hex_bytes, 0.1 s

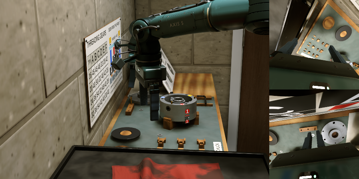R -22 392 1347, -16 99 1, 6 0 100, 17. L 29 338 923, 0 100 0, -20 0 98, 108. Base. Camera 505, -1 30 96, 100 3 0

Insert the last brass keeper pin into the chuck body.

7F7802855800800800D96800800800800800800040800800800
